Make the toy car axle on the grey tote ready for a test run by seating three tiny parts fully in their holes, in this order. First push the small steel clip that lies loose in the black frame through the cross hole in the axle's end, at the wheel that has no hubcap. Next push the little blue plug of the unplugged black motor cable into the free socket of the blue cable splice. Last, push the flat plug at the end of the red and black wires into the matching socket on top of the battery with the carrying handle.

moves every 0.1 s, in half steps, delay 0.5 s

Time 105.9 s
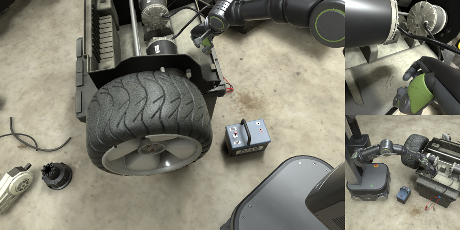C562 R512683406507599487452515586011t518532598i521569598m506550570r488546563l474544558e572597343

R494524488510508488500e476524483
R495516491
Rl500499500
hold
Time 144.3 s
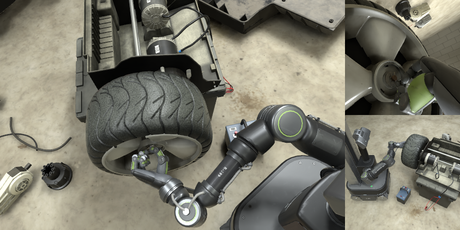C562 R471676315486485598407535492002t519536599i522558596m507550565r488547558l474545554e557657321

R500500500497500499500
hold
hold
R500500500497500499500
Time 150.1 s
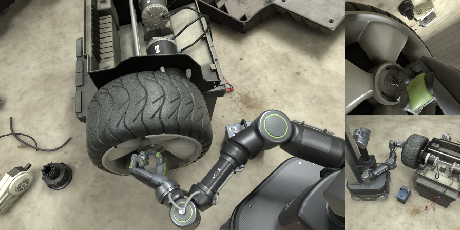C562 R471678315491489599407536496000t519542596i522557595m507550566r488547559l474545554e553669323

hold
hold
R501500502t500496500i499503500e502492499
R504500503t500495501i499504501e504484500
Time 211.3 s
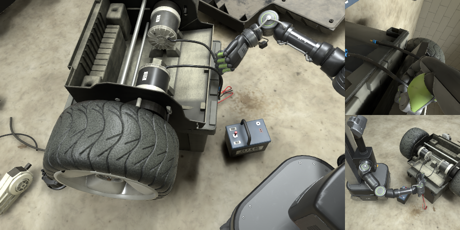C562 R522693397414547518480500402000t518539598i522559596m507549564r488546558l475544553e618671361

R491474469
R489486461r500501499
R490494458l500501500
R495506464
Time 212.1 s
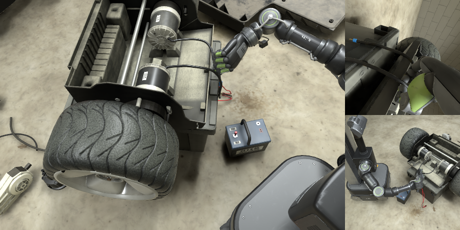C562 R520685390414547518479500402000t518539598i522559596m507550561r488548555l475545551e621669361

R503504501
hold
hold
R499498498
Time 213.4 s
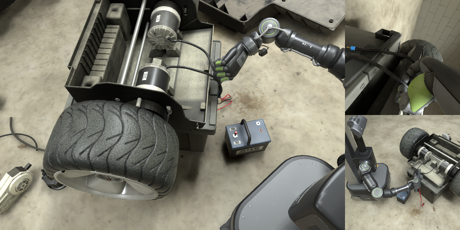C562 R520689386414547518480500402000t518539598i522559596m507550561r488548555l474546551e624670360

Rt500493501i499510502m500501505r500499505
Rt500495500i499505501m500501504r500500503
Rt500497500
Rt500498499m500500502r500500501
hold
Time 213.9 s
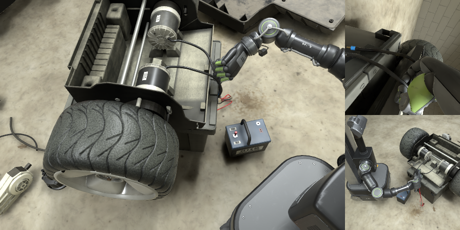C562 R520689386414547518480500402004t519536597i522563596m507549566r488547559l475545555e624670360

Rt500500499
Rt500501500
Rt500502500
R510500497
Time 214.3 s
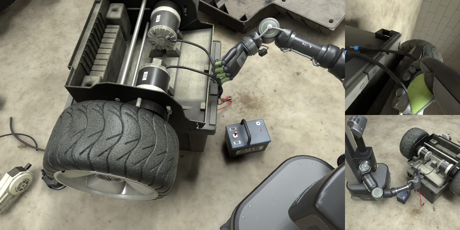C562 R520689386414547518480500402014t519529598i520570598m507550570r488547563l475543558e624670360

R525504496t499502500
R538512494503500501500
R545522491507500501500t500502499
R538536487514504502500
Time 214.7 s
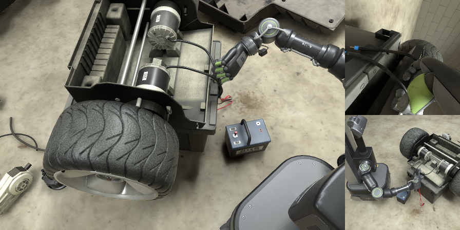C562 R520689386414547518480500402015t519529597i520570598m507550571r488546564l475543558e624670360

R522548482521506503500t501501500
R508558476529508503500
R503562474533510503500
R503564474534510505500
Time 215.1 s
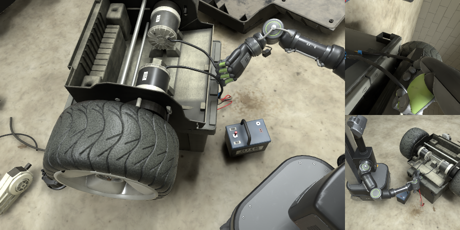C562 R525691385413546519480501402013t518531598i520570598m507550571r488546564l475543558e631670358

R503564474534510505500
R502558477530508505500
R502548481524506503500
R500532487516504501500
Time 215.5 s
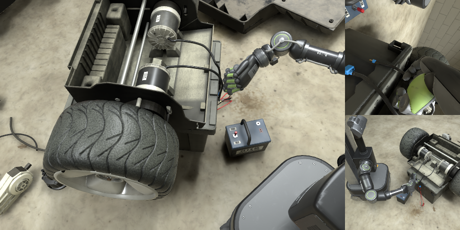C562 R529699382414542528476513404012t519532597i520570598m507550571r488546564l475543558e638669355

R501516493509502500500
hold
hold
hold
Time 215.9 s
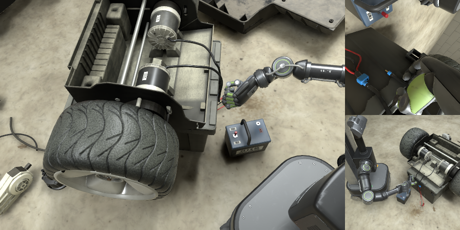C562 R529713377415530543468535412012t519532597i520570598m507550571r488546564l475543558e644669352

R498498501494500505500i500499500
R496500500488498511500t500503499i500497499m500500499r500500499
R496504500482496513500t500501500m499500500r500499500
R496504500480496517500t500501499i500499499r500499500
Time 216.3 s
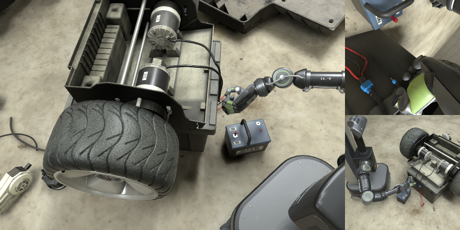C562 R530716376415527546467540415012t519532597i520570598m507550571r488546564l475543558e644669352

R496504500478496518500t500503499i500497499m500500499r500500499l500501499e493532495
R494504501478496518500t500499500i500499500m501500500r500501500l499500500
R493504499479496520500t500501500i500498500m500500499
R494504501479496520500t500500501i500501501m500500501r500500501l500500501
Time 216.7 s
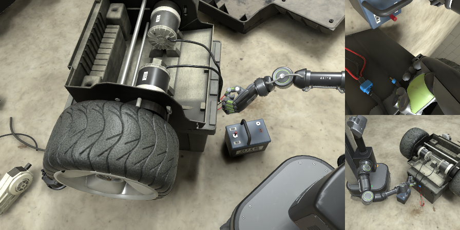C562 R529716376414525544466534412010t519533597i521568597m507550570r488546563l475543558e644671352

R496504500481498516500
R496504500484498513500
R497502499490498507500
hold
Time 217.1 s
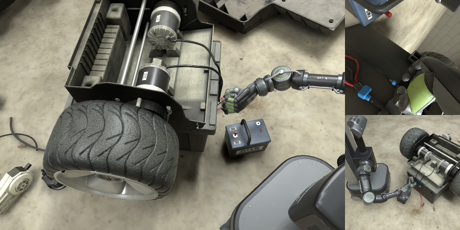C562 R528717376410521537465516408008t519534597i521566597m506550570r488546563l474544557e642677351

hold
hold
R498498501501498493500
R498498501499496485500
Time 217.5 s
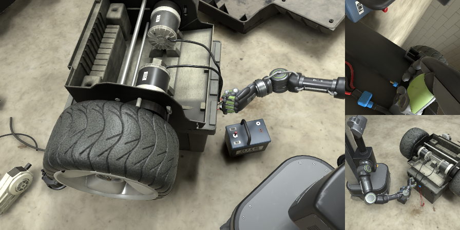C562 R527718376407516533466500406008t519534597i521567597m506550571r488546564l474544558e640682350

R496498502496492475500
R495498503496490470500
R493498504496492470500
R492500502495492473500
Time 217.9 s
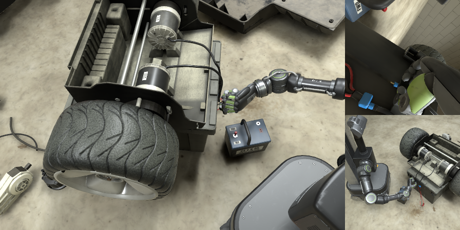C562 R527718376407517533467500406008t519534597i521567597m506550571r488546564l474544558e639681350

R490502503497494481500
R491502505
R494502501
hold
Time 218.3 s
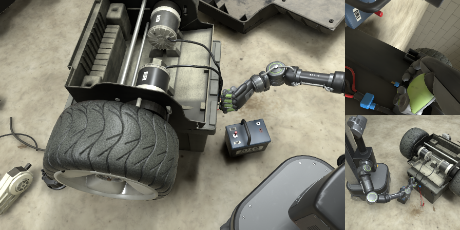C562 R526719377410534527473503404008t519534597i521567597m506550571r488546564l474544558e636678353

hold
hold
Rt500504500i501495499
R498500501
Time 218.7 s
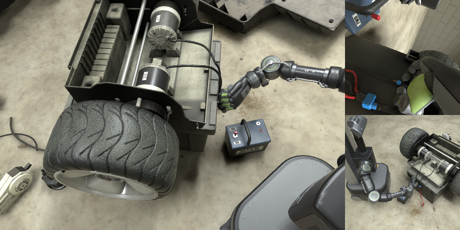C562 R525719377412541524476504403008t519534597i521567597m506550571r488546563l474544558e634677355

hold
Ri500495499
Rt500503500
Rt500504500i501496499
Rt500500499i500499500
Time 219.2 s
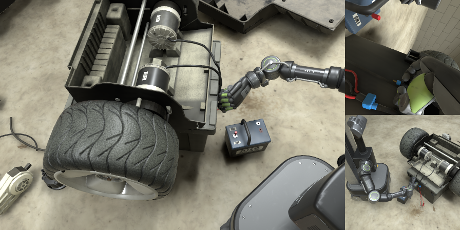C562 R525719377412541524476504403004t519537598i522563597m506550571r488546563l474544558e634677355

Rt500503498i500497498m500500499l500500499
Rt501505496i501495497m500499497r500500498l500500498
hold
Rm500500497r500500498l501500498
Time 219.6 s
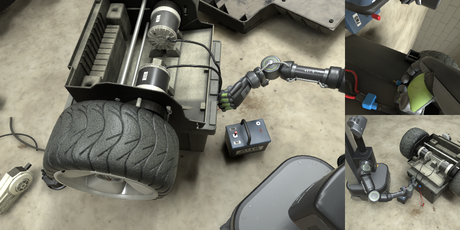C562 R525719377412541524476504403000t519539598i522560596m506550571r488546563l474544558e634677355

Rm500500497r500500498l501500498
Rr500500498
Rm500500497r500500498l500500498
hold
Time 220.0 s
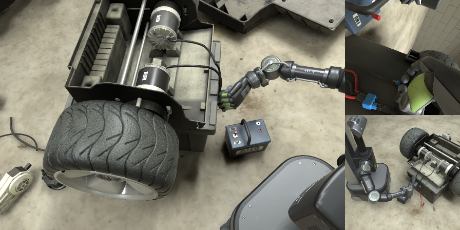C562 R525719377412541524476504403000t519539597i522559596m506549569r488546562l474544556e634677355

Rm500500498r500500498l500500498
Rm500500498r500500498l500500498
hold
Rm500500498r500500498
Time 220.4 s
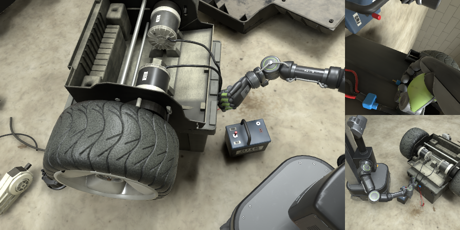C562 R525719377412541524476504403000t519539597i523559596m506549565r488546559l475544554e633677355

hold
R502500499
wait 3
R501500502504502500500t501507496i501494497m500501500r500501499l500501500
R502500504508502503500t501508495i501493496
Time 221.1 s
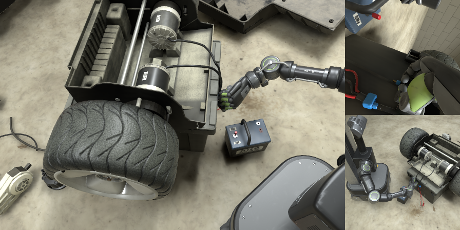C562 R525719377412541524475504403000t519539597i523559596m506550562r488546556l475544552e633677355

R504500503513502504500
R504500503517502507500r500501499l500501499
R504500503520500508500
R503502505520502508500
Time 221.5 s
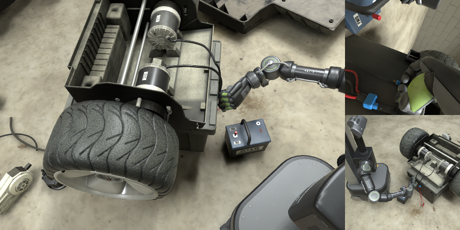C562 R525720377412541524475504403000t519539597i523559596m506550562r488546556l475544552e634677355

R503502505520502508500
R504500504519502506500
R503502505519502506500
R502502508518502509500
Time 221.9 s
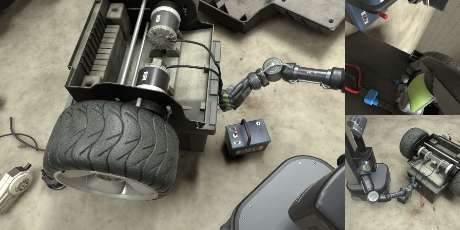C562 R526720378411534530474514405000t519539597i523559596m506550562r488548555l474546551e636677354

R498504510518502509500
R497502513520502508500
R495504512519502506500
R494504514519502506500
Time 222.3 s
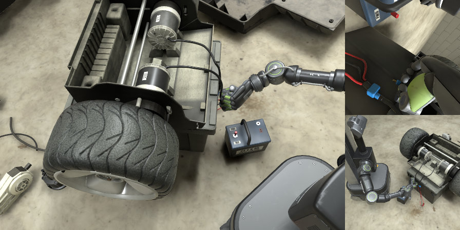C562 R526720380410526535471525408000t519539597i523559596m506550562r488548555l474546551e638676353

R495504512514502506500
R496502511512502505500
R497500504508500503500
hold
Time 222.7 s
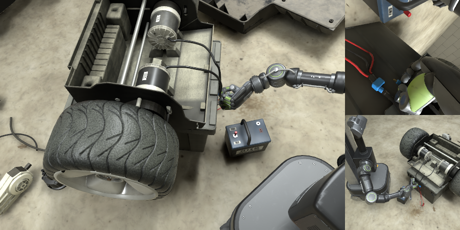C562 R526721382409516539469535412000t519539597i523559596m506550562r488548555l474546551e639678352

hold
hold
R500500500499498503500
R500500500498496505500
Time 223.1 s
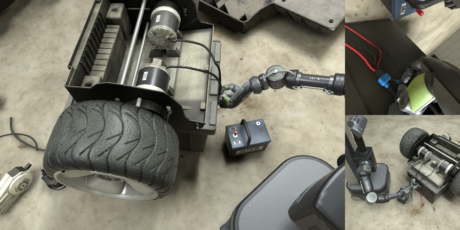C562 R525721384409510541466541415000t519539597i523559596m506550562r488548555l474546551e638679352

R499500503499494507500
R500500504500494509500
R499500503498492510500
R499502503499492512500
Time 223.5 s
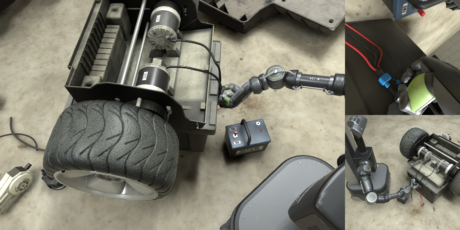C562 R525721384409509540467542415000t519539597i523559596m506550562r488548555l474546551e638679352

R501502502499492512500
R501500502499492512500
R499500503498494510500
R499500503499496507500
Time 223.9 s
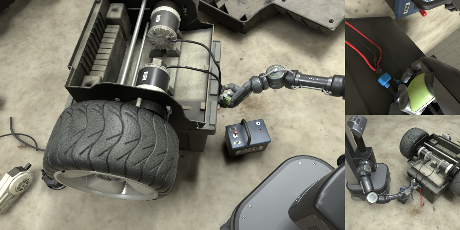C562 R525721385407504536468539413000t519539597i523559596m506550562r488548555l474546551e637682351

hold
R498500501500498500500
hold
hold
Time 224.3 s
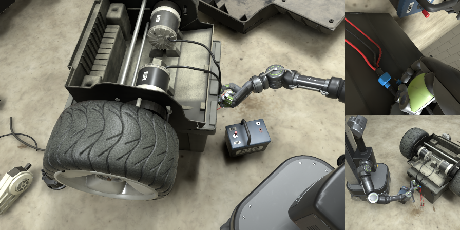C562 R525721385405497531470536412000t519539597i523559596m506550562r488548555l474546551e635684351

R499498498
hold
hold
hold
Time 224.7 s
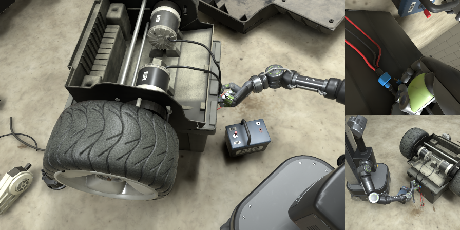C562 R525721385405495530471535411000t519539597i523559596m506550562r488548555l474546551e634686351

hold
hold
hold
hold
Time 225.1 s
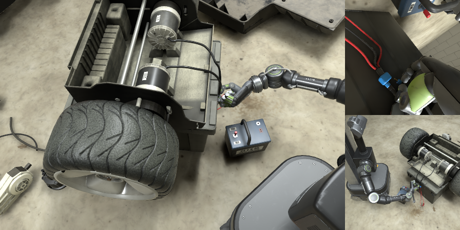C562 R525721385405495530471535411000t519539597i523559596m506550562r488548555l474546551e634686351

hold
hold
hold
hold
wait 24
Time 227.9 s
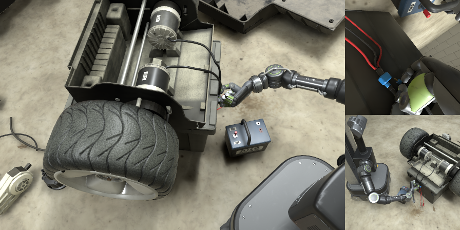C562 R525721385405495530471535411000t519539597i523559596m506550562r488548555l474546551e634686351

hold
hold
hold
hold
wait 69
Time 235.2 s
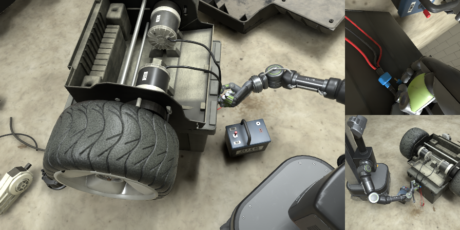C562 R525721385405495530471535411000t519539597i523559596m506550562r488548555l474546551e634686351

hold
hold
hold
hold
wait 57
